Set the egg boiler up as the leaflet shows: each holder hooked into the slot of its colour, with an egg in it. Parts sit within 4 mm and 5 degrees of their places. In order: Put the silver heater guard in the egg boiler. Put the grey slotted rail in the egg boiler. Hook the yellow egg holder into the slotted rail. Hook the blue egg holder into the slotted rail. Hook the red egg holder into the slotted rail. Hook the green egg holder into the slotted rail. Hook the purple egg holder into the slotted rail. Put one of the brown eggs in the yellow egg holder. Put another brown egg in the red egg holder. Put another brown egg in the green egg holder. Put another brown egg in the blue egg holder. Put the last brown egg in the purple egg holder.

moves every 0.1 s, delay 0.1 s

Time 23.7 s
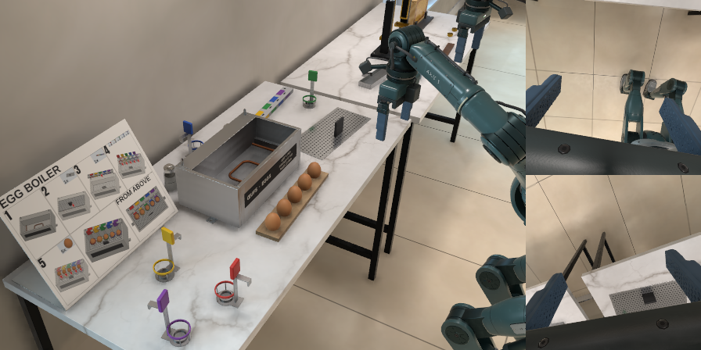C536 R643660613501600500436501423110e713631610 L576671531500600501563500577110e617643474

hold
R500498500 L500498500
R500492500e500492500 L500492500e500492500
R500485500e500484500 L500485500e500484500
R500479500e500479500 L500478500e500479500
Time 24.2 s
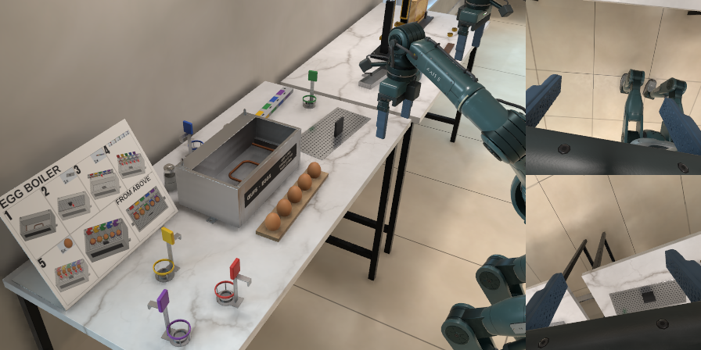C536 R643657613501600500436501423110e713630610 L576668531500600501563500577110e618642474

R500474500e498479499 L500474500e501477502
R500474500e498479499 L500474500e501477502
R500478500e500479500 L500478500e500479500
R500480500e501479501 L500480500e500480499
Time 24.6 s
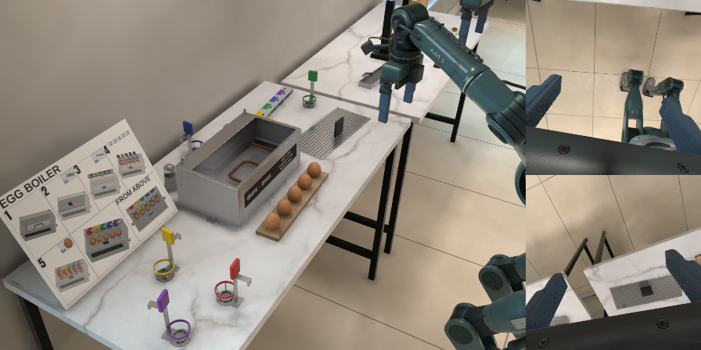C536 R643647613501600500436500423110e712621610 L576658531500600501563500577110e618633474

R500479500e500479500 L500480500e500479500
R500479500e500479500 L500480500e500479500
R500480500e500479500 L500480500e500479500
R500479500e500479500 L500479500e500479500
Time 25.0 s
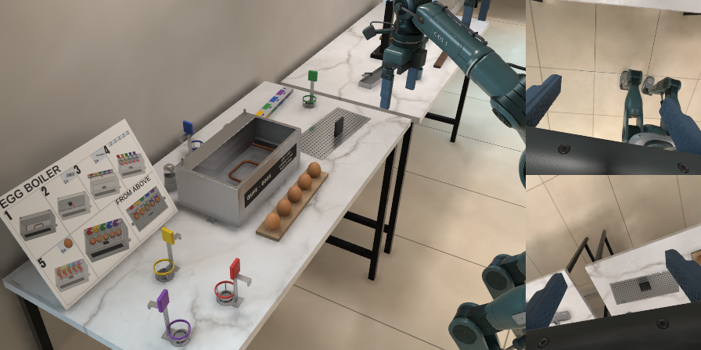C536 R643637613501600500436501423110e712609610 L576648531500600501563500577110e618622474

R500479500e500479500 L500479500e500479500
R500483500e502479501 L500483500e499480498
R500490500e503482502 L500490500e499485497
hold
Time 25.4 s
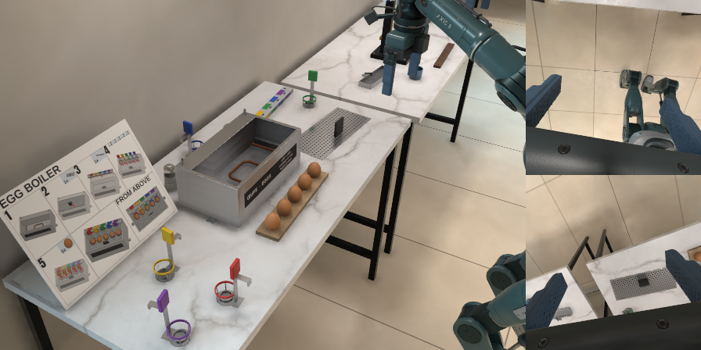C536 R643630613501600500436501423110e712603610 L576641531500600501563500577110e618615474

R500500500
hold
hold
hold
B501501501
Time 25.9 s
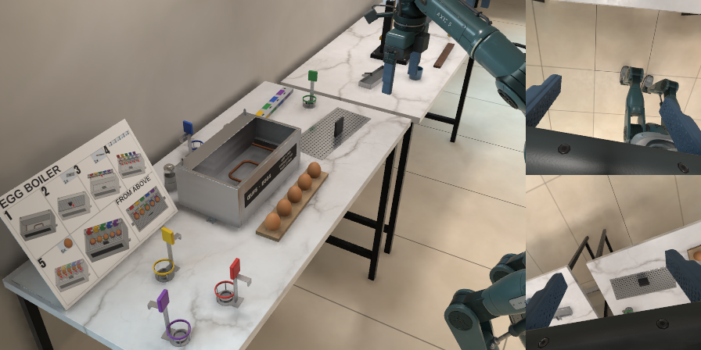C536 R643630613501600500436500423110e713600610 L576641531500600501563500577110e617613474

B506504503
B514508506
B523512509
B531517512
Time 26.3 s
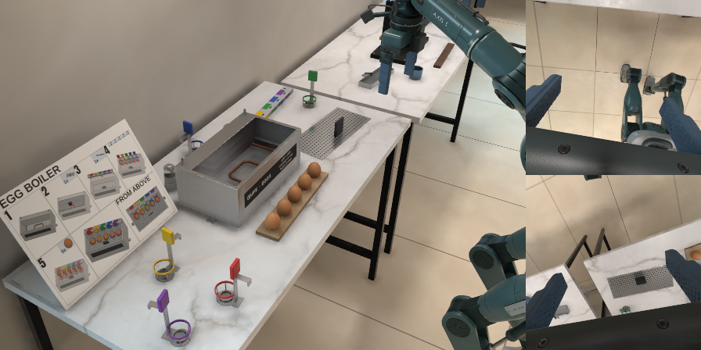C536 R638629612500600500437500422110e709600611 L572641530499600501562500578110e615613473

B537521515
B543525518
B548528521
B553531523
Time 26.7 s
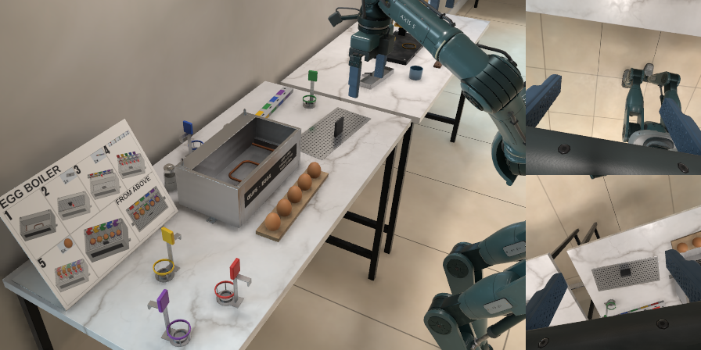C536 R615629612500600500441500419110e689600613 L553641526499600501559500581110e601613472

B556532524
B559534525
B561535526
B561536526
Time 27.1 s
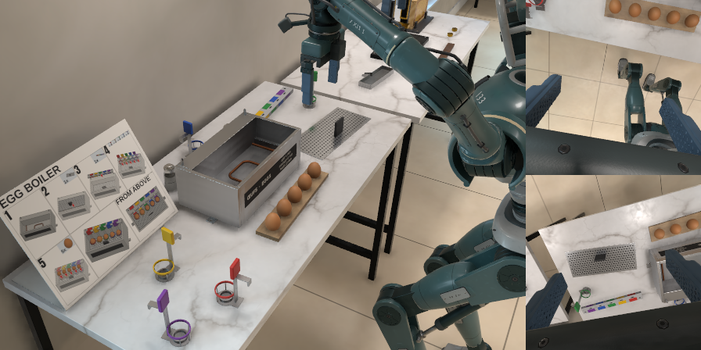C536 R577630609500600500448500415110e647600616 L523641518499600501552500586110e572613467

B560535526
B559534525
B556533524
B553531522
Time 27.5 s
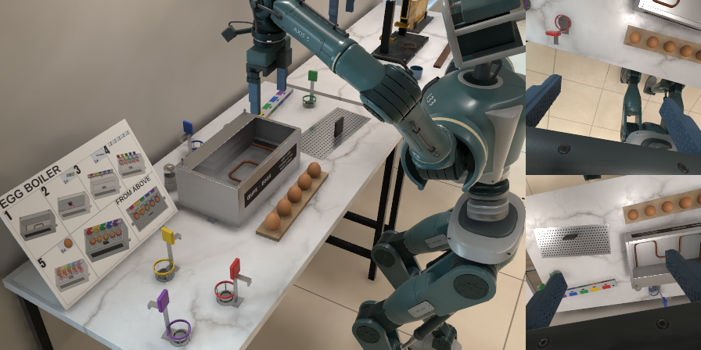C536 R543630603501600500455501411110e612600615 L495641508500600501545500589110e548613461

B548528521
B543524518
B536521516
B530517513
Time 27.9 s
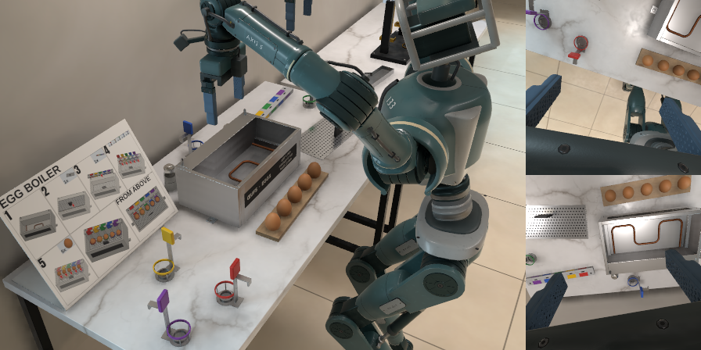C536 R517630596501600500460501409110e586600613 L475641499500600501540500592110e531613456

B522513510
B515508506
hold
hold
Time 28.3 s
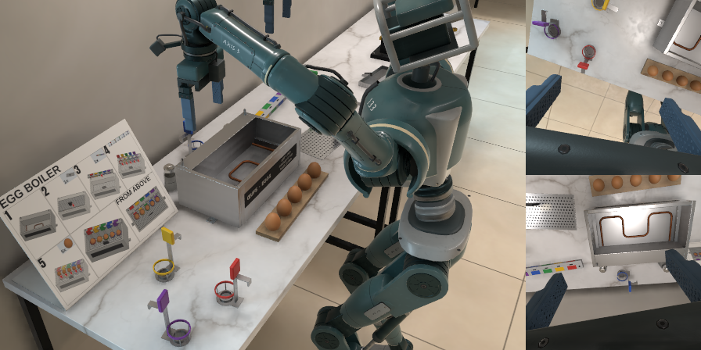C536 R508630594501600500461501408110e576600612 L468641496500600501538500592110e525613453

hold
hold
hold
hold
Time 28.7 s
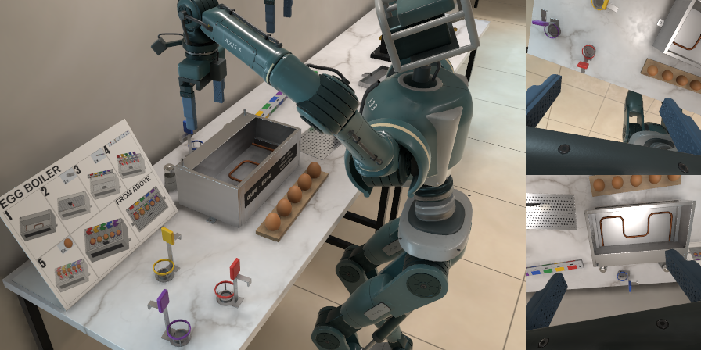C536 R509630594500600500461501408110e577600612 L469641496499600501538500592110e525613453

hold
R510517510500509500460e512501521
R519534521500518500460e522504542
R525543528499523500460e524511554
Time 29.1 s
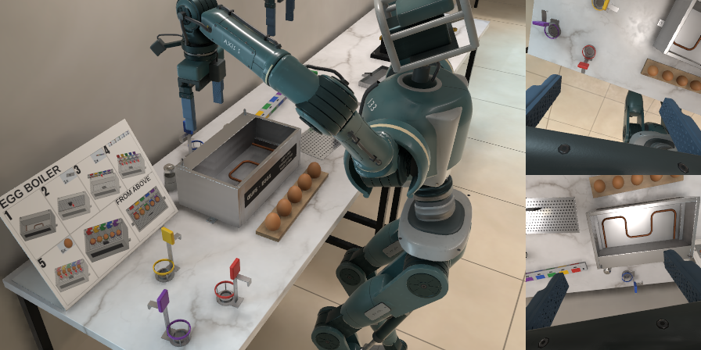C536 R511635596501600501453501412102e578600615 L468641496500600501538500592110e525613453

R526546529499525500460e522519557
R527548529500526500460e520527558
R527548529500526500460e518534555
R527548530500526500465e519537550
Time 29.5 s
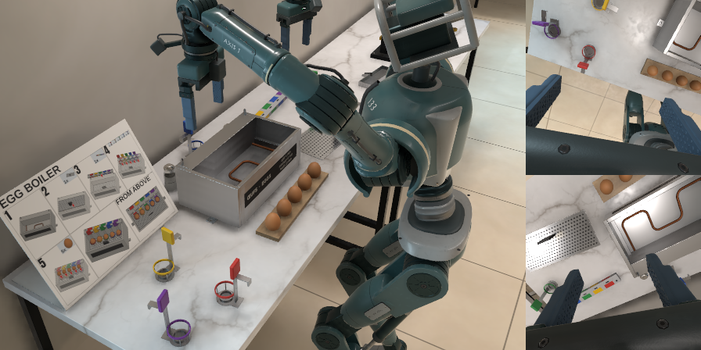C536 R524657611500600500421500438062e590612644 L469641496500600501538500592110e525613453

R527548530500526500500e522537543
R527548530500526500500e525535536
R527549530500526499500e527538532
R527548530500526499500e528540528
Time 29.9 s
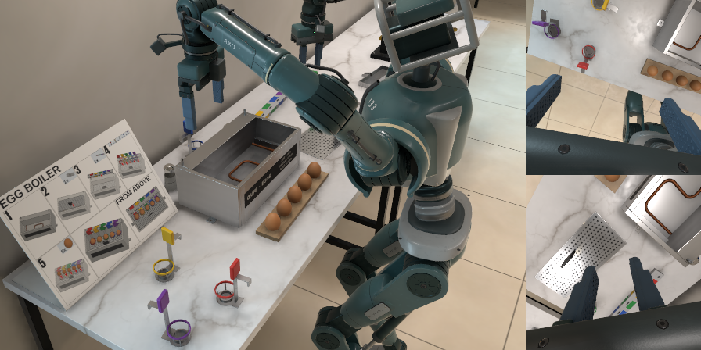C536 R536678624500600500404500472036e600628661 L469641496500600501538500592110e525613453

R527548530500526500500e530544525
R527548530500526500500e532547522
R527548530500526500500e533551517
R526548530500526500500e535552511
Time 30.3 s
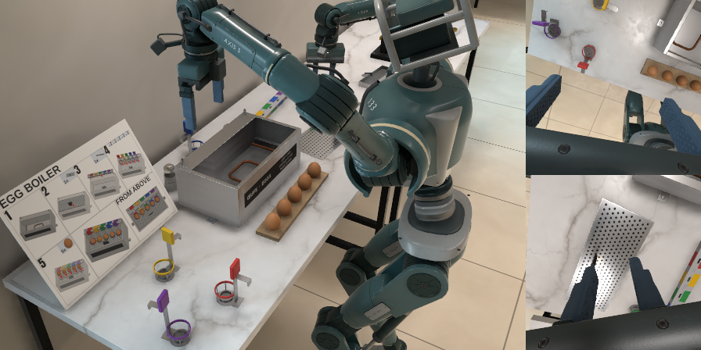C536 R546697635500600500400500505036e610643669 L469641496500600501538500592110e525613453

R526548530500526500500e538552505
R526547530500526500500e539548499
R526547529500525500500
R522543525500521500500
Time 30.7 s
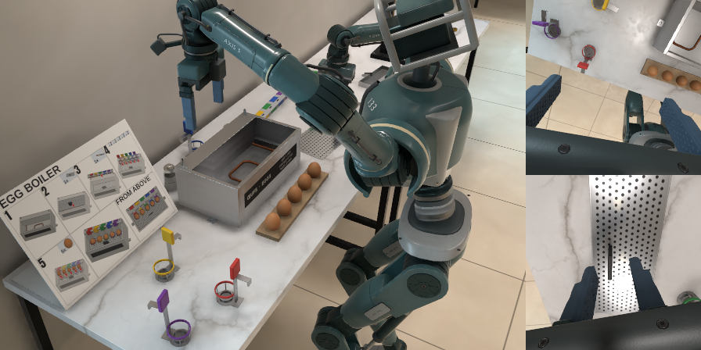C536 R558720649500600500412500547036e631669670 L469641496499600501538500592110e525613453

R517537519500516499500
R510526512501509499500
R504516506501504500500
R501507502
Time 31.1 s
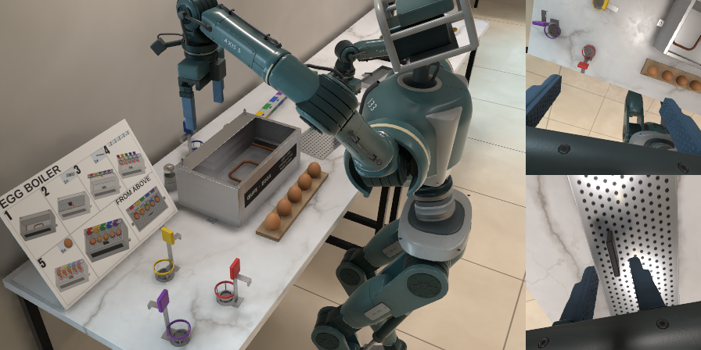C536 R563732654501600500420501560036e637674668 L469641496499600501538500592110e525613453

R500502500500501500500
hold
hold
R500509500
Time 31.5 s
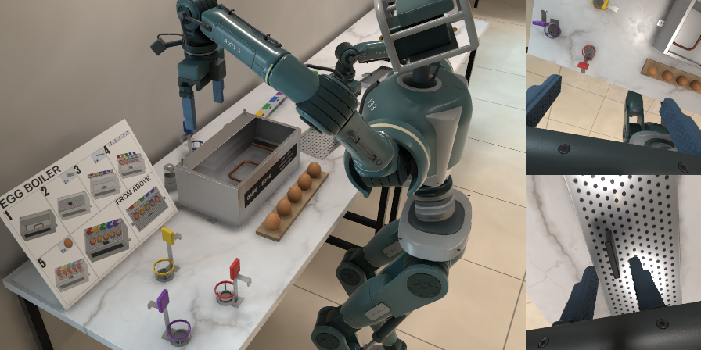C536 R564733655501600500421500561036e637674667 L469641496499600501538500592110e525613453

R500518500
R500524500499500499500
R500525499
R500523500
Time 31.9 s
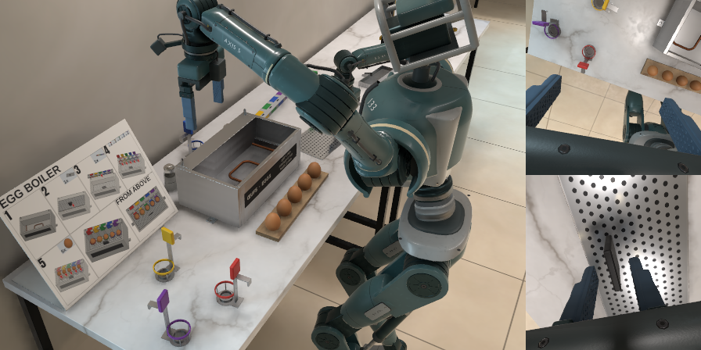C536 R564742655502600499421502561036e636673668 L469641496499600500538500592110e525613454

R500519500
R500514500
R500509500
R500504500
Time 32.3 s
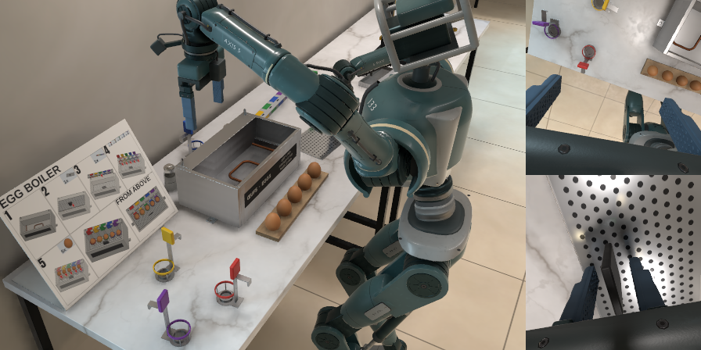C536 R564748655502600499421502561036e634673669 L469641496499600501538500592110e525613454

hold
hold
R500500500500500500464
hold
hold
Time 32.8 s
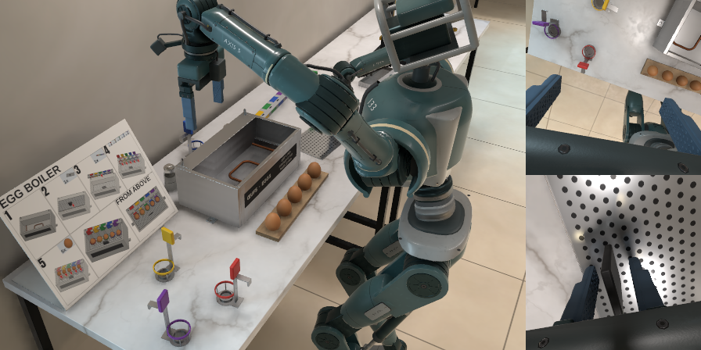C536 R564749655501600500421501561026e634673669 L469641496499600501538500592110e525613454

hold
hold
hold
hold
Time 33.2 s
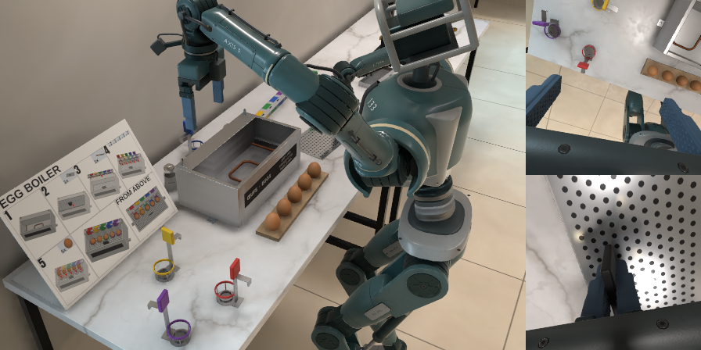C536 R564749655502600500421501561008e634673669 L469641496499600501538500592110e525613453

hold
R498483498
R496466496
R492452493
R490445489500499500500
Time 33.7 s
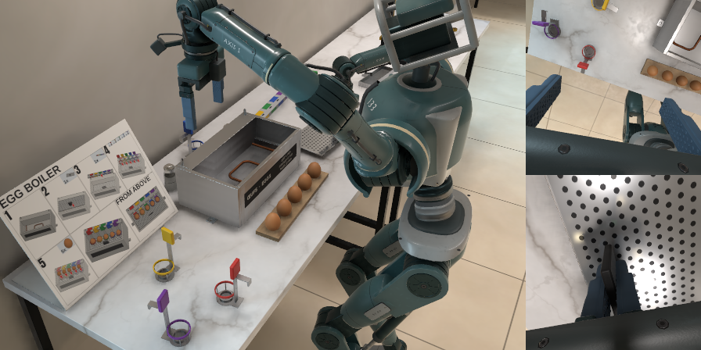C536 R563742654502600499421502561008e634673669 L469641496500600500538500592110e525613454

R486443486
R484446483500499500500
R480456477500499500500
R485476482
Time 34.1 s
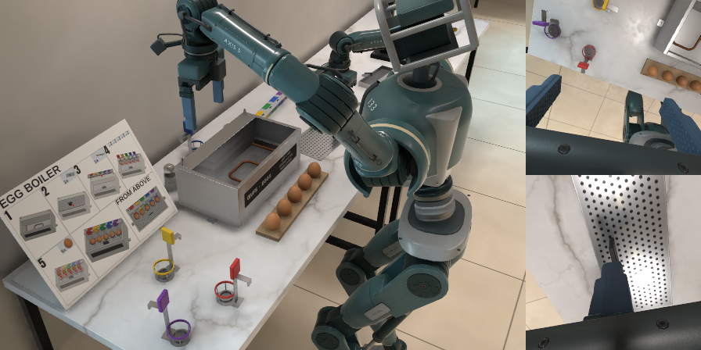C536 R557719648501600500420501560000e629668670 L469641496499600500538500592110e525613454

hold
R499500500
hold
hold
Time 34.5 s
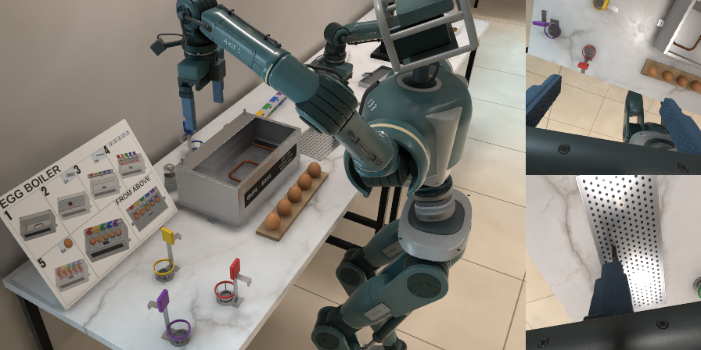C536 R553712644501600500420501560000e622663672 L469641496499600500538500592110e525613454

R509518510500500500536
R518536520500501500500
R521543522
R517539519
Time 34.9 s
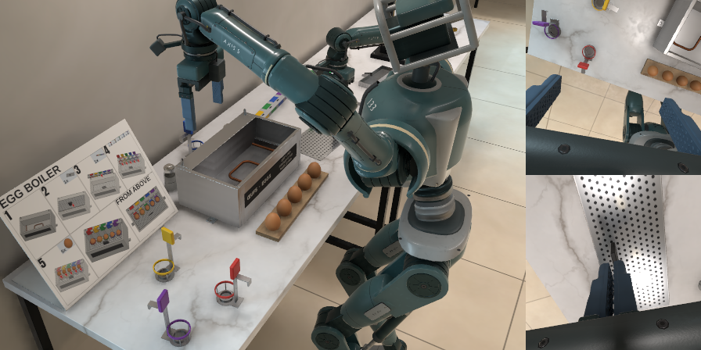C536 R558722649501600499420501560013e631670670 L469641496499600501538500592110e525613453

R511528512501501500500
R506517506
R502508502
hold
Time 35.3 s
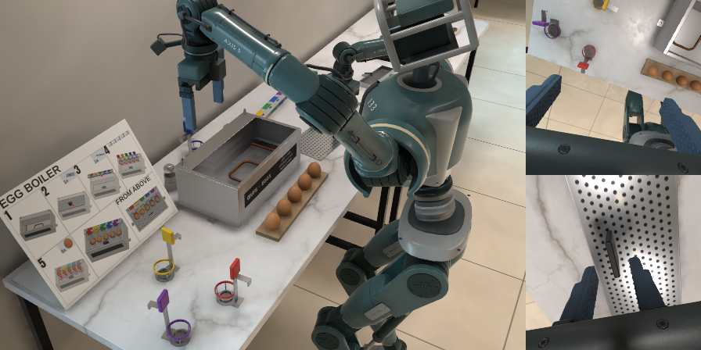C536 R562733653501600500421501561036e635672668 L469641496499600501538500592110e525613453

hold
hold
hold
R500509499
R499518499
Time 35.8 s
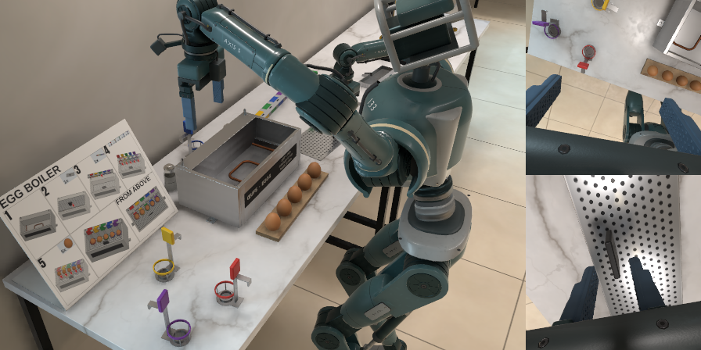C536 R562735653501600500421501561036e635672668 L469641496499600501538500592110e525613453

R500524500
R500524500500499500500
R500522499
R500519500
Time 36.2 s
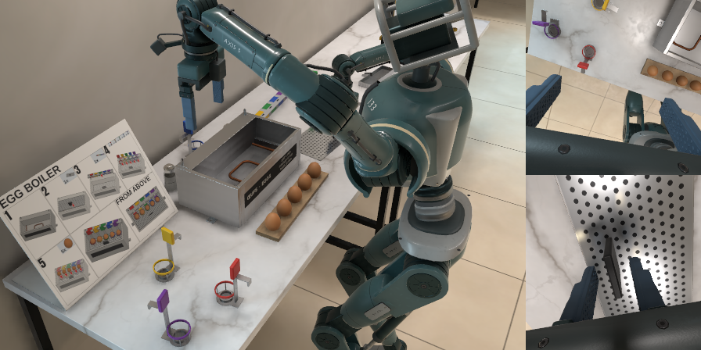C536 R562744653501600500420501560036e634672669 L469641496499600501538500592110e525613453

R500514500
R500508500
hold
R500501500
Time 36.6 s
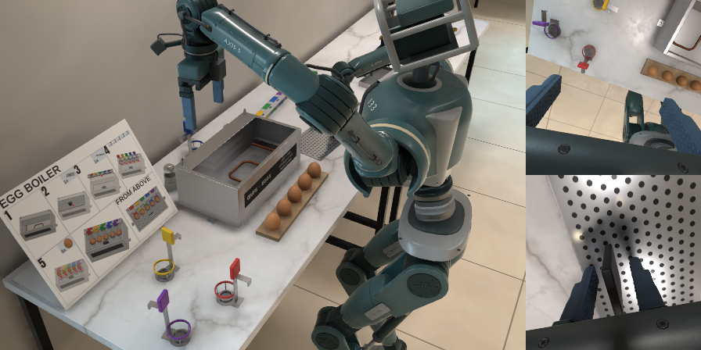C536 R562749653501600500420501561036e632672670 L469641496499600501538500592110e525613454

R500500500500500500464
hold
hold
hold
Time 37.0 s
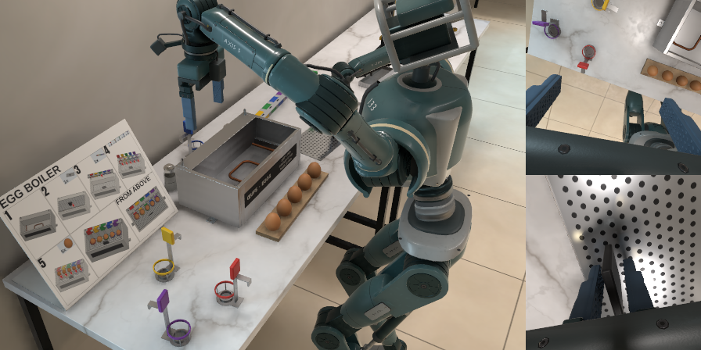C536 R562749653501600500420501561014e632672670 L469641496499600501538500592110e525613454

hold
hold
R500500500500500500500
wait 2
R498484498
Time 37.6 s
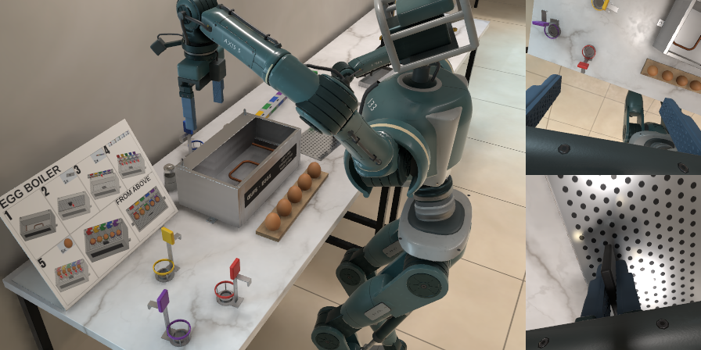C536 R562749653502600500420501561008e632672670 L469641496499600501538500592110e525613454

R496466496
R493451494
R491444491
R488441488
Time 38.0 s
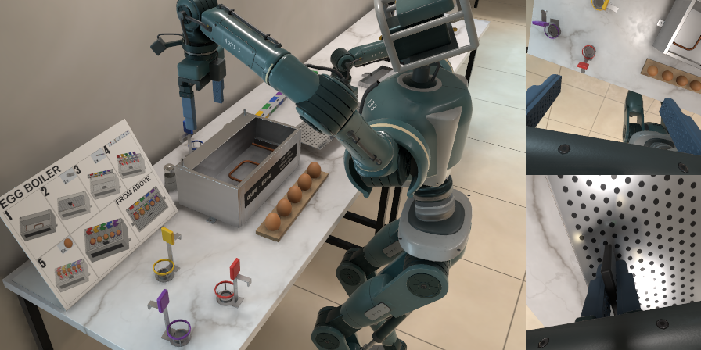C536 R560730651502600500420502561008e632670670 L469641496499600500538500592110e525613454

R486443485500499500500
R480453479
R473466472500499500500
R466480463500498500500e448472504
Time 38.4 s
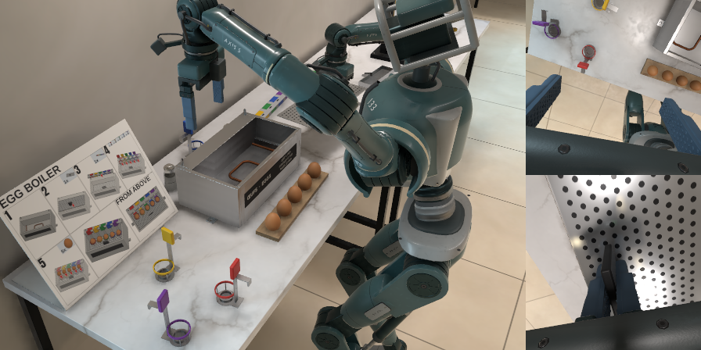C536 R551710642502600500420502560008e619663672 L469641496499600500538500592110e525613454

R461490457500498501500e441471499
R458496454500498501500e436474493
R458498452499498501500e435477486
R457499452499498501500
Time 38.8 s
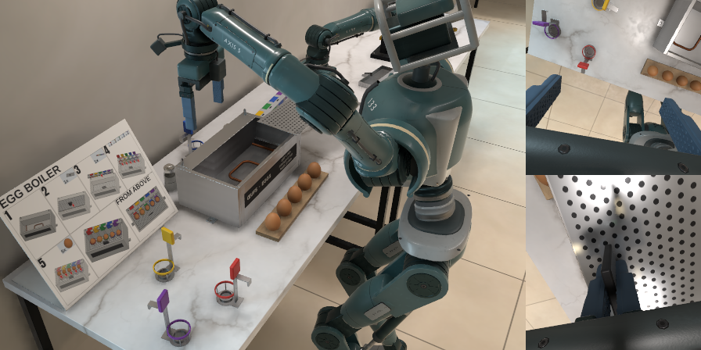C536 R534708623502600500418502557008e592651670 L469641496499600500538500592110e525613454

R457499453500498501500
R457499452500497501500
R456498452
R456498453499498501500e449493462
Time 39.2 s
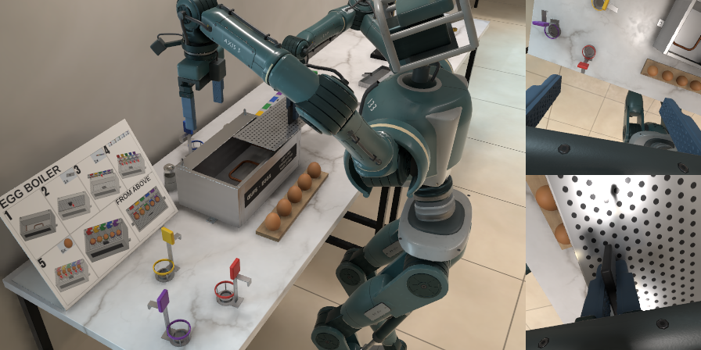C536 R518708606502600501416501555008e572647661 L468641496499600500538500592110e525613454

R457498454499498501500e454494459
R459500456500498501500
R462503460500498501500
R471508469
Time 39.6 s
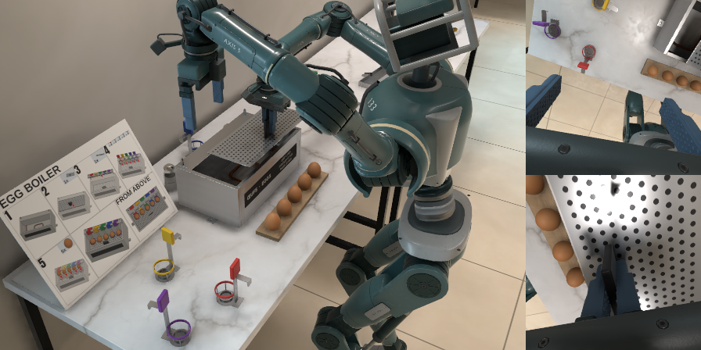C536 R499708584502600501415502552008e547646640 L468641496499600500538500592110e525613454

R480511480
R489512491
R496510498
hold
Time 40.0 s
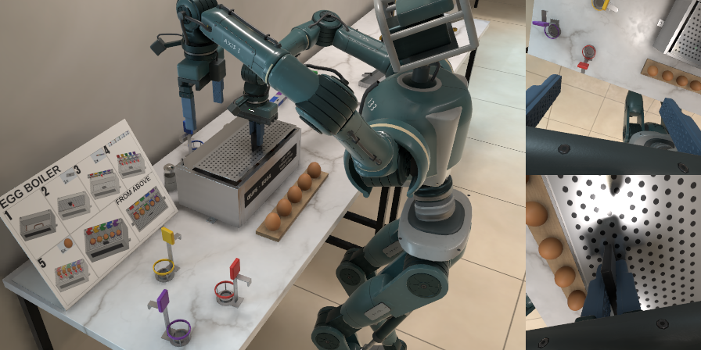C536 R493713579502600500415501552008e543649634 L468641496499600500538500592110e525613454

hold
hold
R499499500
R499501501
R498503502
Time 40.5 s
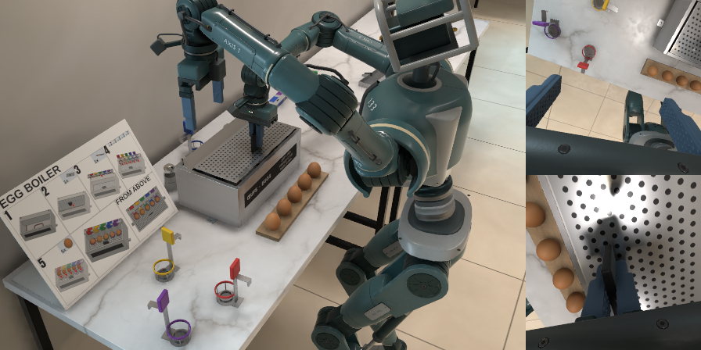C536 R493713579501600500415501552008e543649634 L469641496500600500538500592110e525613453

R499505502
R499505501500500501500
R500504500
R500503500
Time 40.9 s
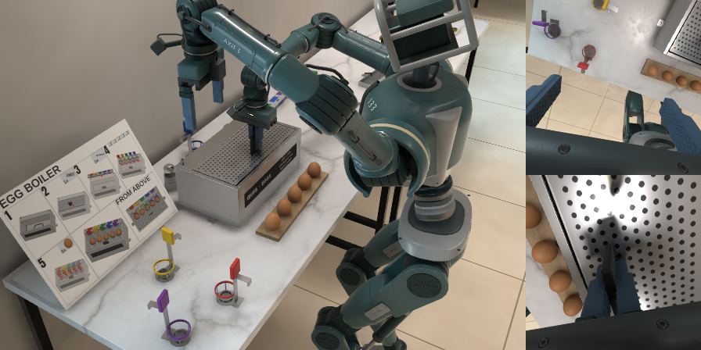C536 R493716579501600500415500552008e542651634 L468641496500600501538500592110e525613453

R500502500
hold
hold
hold
R500509500
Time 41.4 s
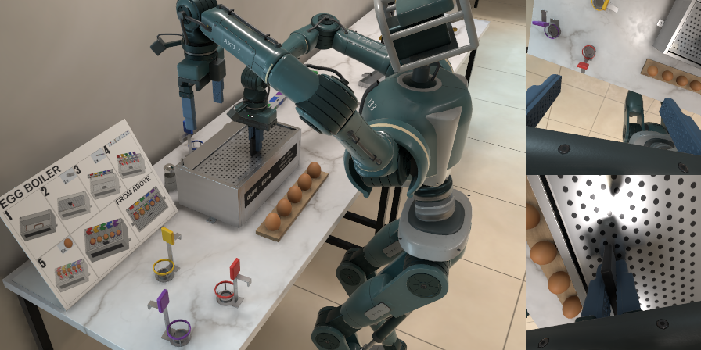C536 R493717579501600500415501552008e542651634 L468641496500600501538500592110e525613453

R500519500
R501525500
R500525500
R500524500
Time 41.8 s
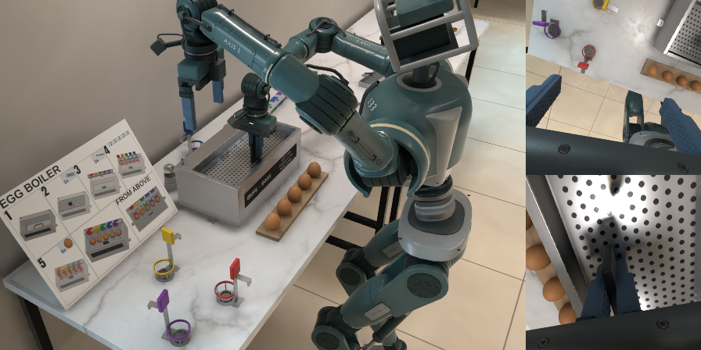C536 R493724579501600500415500552008e541655634 L468641496500600500538500592110e525613453

R500520500
R500513500
R500506500
hold
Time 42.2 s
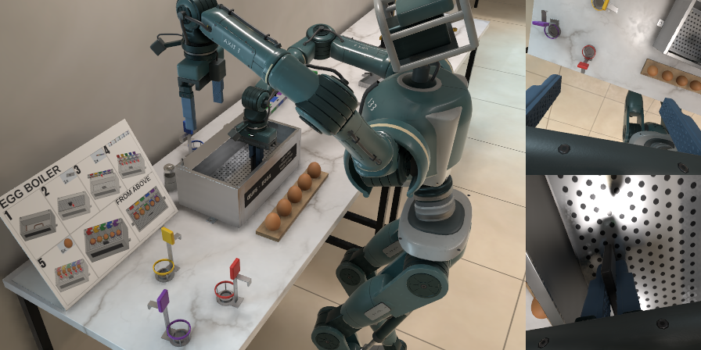C536 R493732580501600501415500552008e540659634 L468641496500600500538500592110e525613453

hold
R500500500
hold
R500501500499500500518
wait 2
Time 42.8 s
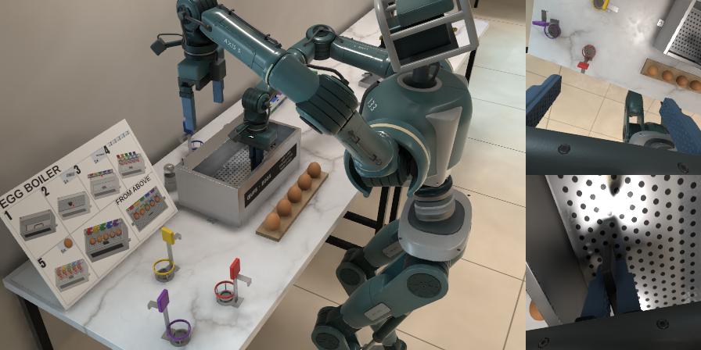C536 R493733580501600501414500552014e540660634 L469641496499600501538500592110e525613453

hold
hold
hold
R500487500
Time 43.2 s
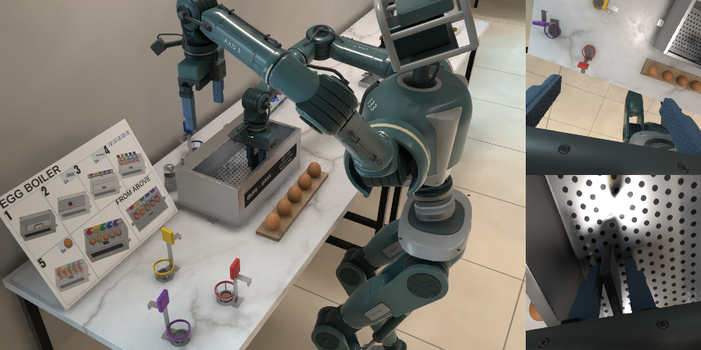C536 R493733580501600501414500552026e540660634 L469641496499600501538500592110e525613453

R500473500
R500464503e506478502
R501462507500500500538
R502466520
